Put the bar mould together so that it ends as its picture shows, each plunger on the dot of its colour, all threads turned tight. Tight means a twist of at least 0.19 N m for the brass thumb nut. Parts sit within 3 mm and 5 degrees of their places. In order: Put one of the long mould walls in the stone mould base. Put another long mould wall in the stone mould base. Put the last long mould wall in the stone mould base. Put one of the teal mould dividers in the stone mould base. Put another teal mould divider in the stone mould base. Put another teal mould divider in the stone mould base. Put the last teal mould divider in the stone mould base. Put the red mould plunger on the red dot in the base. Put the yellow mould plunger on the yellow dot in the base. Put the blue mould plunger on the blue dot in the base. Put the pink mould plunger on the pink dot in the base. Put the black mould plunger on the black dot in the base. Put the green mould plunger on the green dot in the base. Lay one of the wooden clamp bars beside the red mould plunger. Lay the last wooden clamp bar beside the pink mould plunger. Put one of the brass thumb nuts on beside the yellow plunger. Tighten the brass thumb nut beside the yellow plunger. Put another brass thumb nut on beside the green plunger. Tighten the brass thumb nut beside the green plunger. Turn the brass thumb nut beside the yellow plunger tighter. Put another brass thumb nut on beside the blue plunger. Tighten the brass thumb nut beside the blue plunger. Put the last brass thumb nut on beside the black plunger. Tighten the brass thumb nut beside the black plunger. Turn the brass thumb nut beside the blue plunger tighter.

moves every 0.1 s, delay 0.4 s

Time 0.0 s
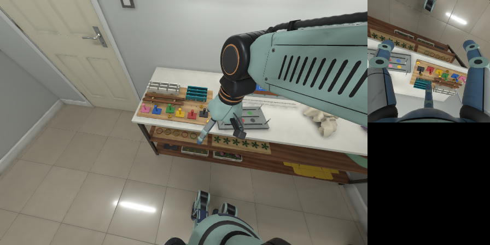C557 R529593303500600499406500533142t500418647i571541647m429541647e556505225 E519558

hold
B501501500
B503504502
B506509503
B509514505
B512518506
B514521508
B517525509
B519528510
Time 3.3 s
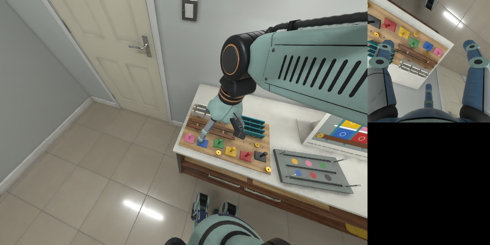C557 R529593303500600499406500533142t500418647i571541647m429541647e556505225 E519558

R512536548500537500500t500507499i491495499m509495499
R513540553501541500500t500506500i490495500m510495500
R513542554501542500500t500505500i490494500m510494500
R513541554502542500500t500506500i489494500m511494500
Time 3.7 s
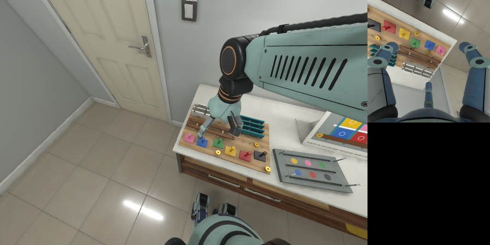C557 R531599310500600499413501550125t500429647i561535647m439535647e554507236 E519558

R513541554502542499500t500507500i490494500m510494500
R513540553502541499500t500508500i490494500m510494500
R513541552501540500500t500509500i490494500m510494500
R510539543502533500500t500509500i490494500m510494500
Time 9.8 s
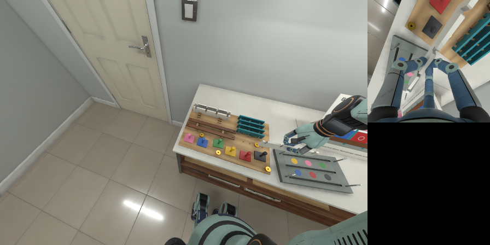C557 R624630297496600501520500598002t500487646i504505645m494505644e577515249 E519558

R552511460499498499500
R542522467499498500500
R525534481t500523486i478481479
R511536492
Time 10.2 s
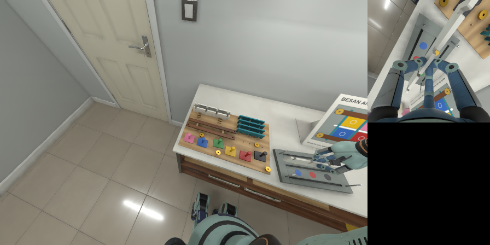C557 R647631280495600501516500599002t500487646i504505645m494505644e588518246 E519558

R503528498
R500516500
hold
hold
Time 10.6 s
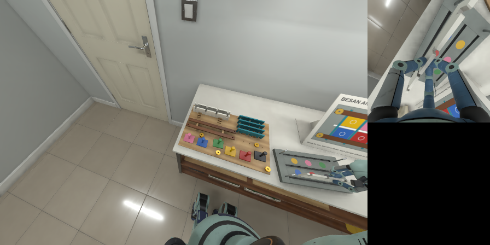C557 R660643270495600501514500599002t500487646i504505645m494505644e600526246 E519558

R500500500
hold
hold
hold
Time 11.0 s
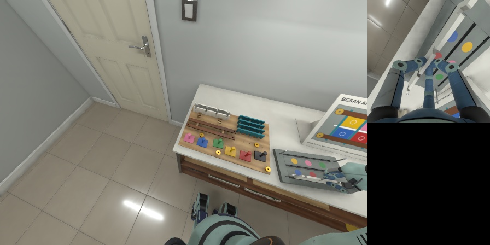C557 R660647270495600500515500599002t500487646i504505645m494505644e602527247 E519558

R498502503499499500500
R497505506498499501500
R498507505499499501500
R499508501
R500507499i479481480
R500504500
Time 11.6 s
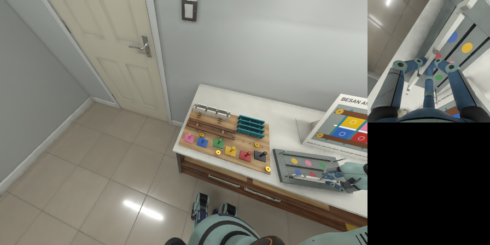C557 R659649271495600499514502599002t500487646i504505645m494505644e603528248 E519558

R500502501
R501502501
R502502500
R503502499
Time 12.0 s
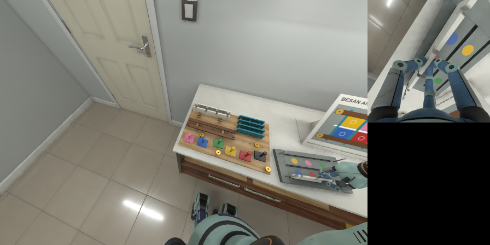C557 R659651272494600499513502599002t500487646i504505646m494505644e604529249 E519558

R501503500500500499500
R499505500500500497500
R498505500499500497500
R498505501
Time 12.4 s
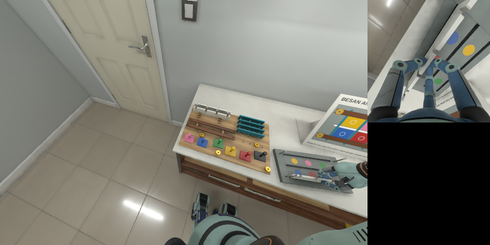C557 R660652272494600499513502599002t500487646i504505646m494505644e605530249 E519558

R498505501
R498505500500500500500
hold
hold
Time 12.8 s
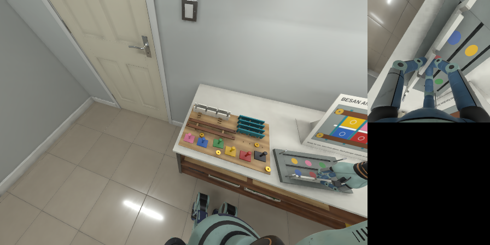C557 R660653272498600498513502599002t500487646i504505645m494505644e604530250 E519558

R499496501
R499489501
R500489500501500502500
R500494499502500504500
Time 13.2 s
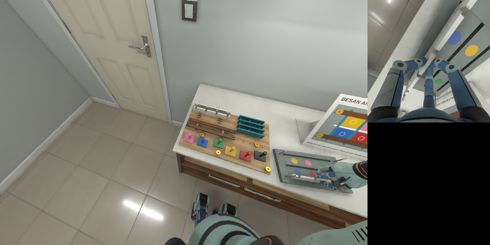C557 R660653272499600498513502599002t500487646i504505645m494505644e604530250 E519558

R501498500502500504500
R500500500502499504500i480480481
R500500500501499503500
hold
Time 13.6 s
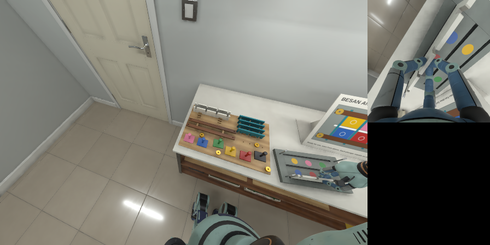C557 R659650272495600499513501599002t500487646i504505645m494505644e603528249 E519558

hold
hold
hold
R500502500499501500500
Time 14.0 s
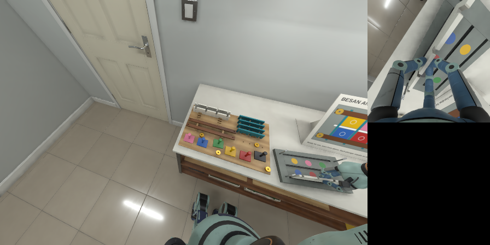C557 R659650272491600501512500599002t500487646i505505646m494505644e604529248 E519558

R500503499498502500500
R500503500
R500503500t499524485
R500503500
R501502500
R502502500
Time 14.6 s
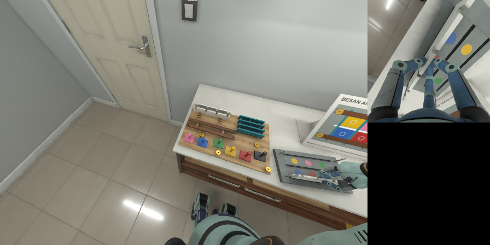C557 R659651272491600499514502599002t500487646i505505646m494505644e605530249 E519558

R503503499
R501504499500500498500
R499504500500500497500
R497504501
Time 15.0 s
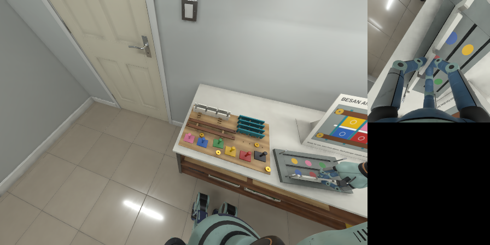C557 R660652272491600499514502599002t500487646i505505646m494505644e606531249 E519558

R498505501500500498500
hold
hold
R499496500
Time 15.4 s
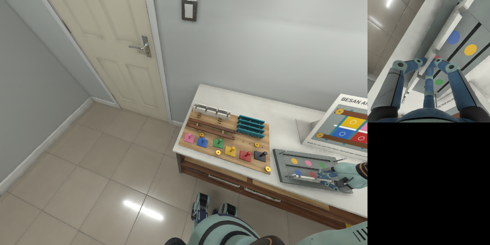C557 R660653272494600499514502599002t500487646i505505646m494505644e605531250 E519558

R499489500500500501500
R500489500500500502500
R500493500501500504500
R501498500502500506500t500522487i475484478
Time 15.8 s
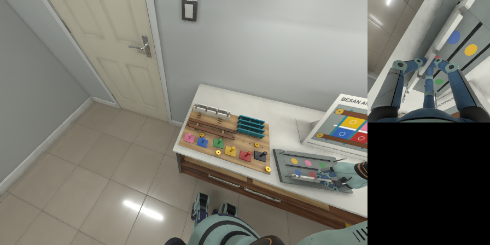C557 R659653272496600499514502599002t500487646i505505646m494505643e604530250 E519558

R501499500502500506500
R500500500501499504500
R500500500
hold
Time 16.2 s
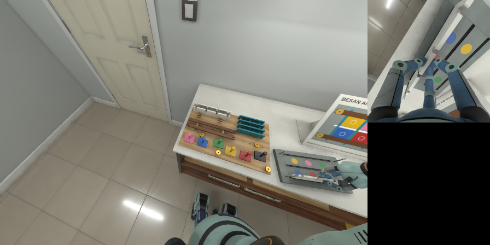C557 R659650272490600500514501599002t500487646i505505646m494505644e605530249 E519558

hold
hold
R499501500500500499500
R499502500499500498500
R499503499499499497500
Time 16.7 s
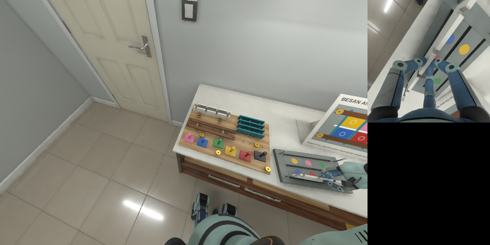C557 R659650272487599501513501599002t500487646i504505646m494505644e606531248 E519558

R499503499499499497500
R499502500
R499502501
R500502501
R501502501
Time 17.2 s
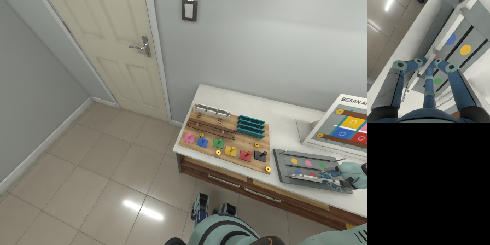C557 R659651271490599500512501599002t500487646i504505646m494505644e605530249 E519558

R502502500
R503503499
R501504499500500499500
R499504500499500497500
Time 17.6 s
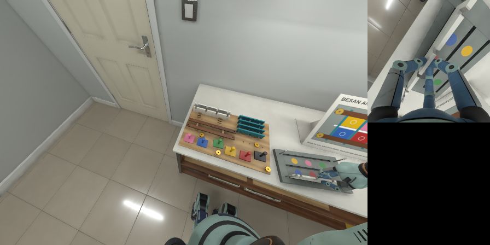C557 R659652272491600499512502599002t500487646i504505646m494505644e605531249 E519558

R499504501
R499504501500500498500
R499503500
hold
